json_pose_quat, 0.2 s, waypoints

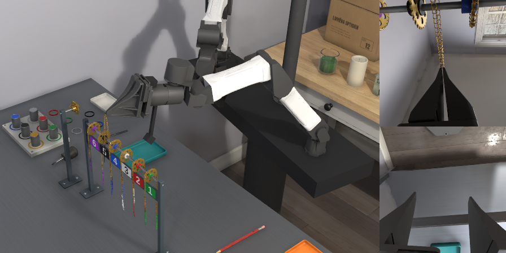R 270 8 953, 4 1 -100, 0 100 1, 75. L 749 246 1180, 98 0 21, 0 100 0, 1. Camera 1196 1385 1982, -42 -71 -57, -87 50 3
{"right": {"position": [0.270, 0.008, 0.953], "rotation": [0.018, 0.001, 1.000, 0.004], "gripper": 0.075}, "left": {"position": [0.749, 0.246, 1.180], "rotation": [0.777, 0.000, 0.630, 0.000], "gripper": 0.001}}

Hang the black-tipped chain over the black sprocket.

{"right": {"position": [0.270, 0.007, 0.953]}, "left": {"position": [0.734, 0.239, 1.171], "rotation": [0.756, 0.000, 0.654, -0.001]}}
